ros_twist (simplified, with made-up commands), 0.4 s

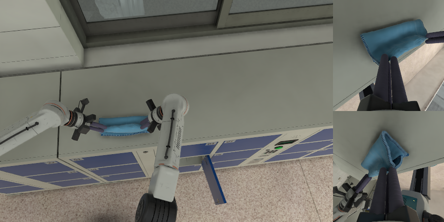R 705 -279 1068, -7 57 -82, 11 -81 -57, 9. L 682 -97 1066, 7 -57 -82, 11 -81 57, 9. Camera 343 -408 2153, 37 3 -93, 6 -100 0

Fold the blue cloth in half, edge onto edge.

right_twist: {linear: {x: -0.010, y: -0.001, z: -0.032}, angular: {x: 0.00, y: 0.00, z: 0.02}}
right_gripper: {position: 0.000}
left_twist: {linear: {x: -0.002, y: 0.000, z: -0.029}, angular: {x: 0.00, y: 0.00, z: 0.00}}
left_gripper: {position: 0.004}
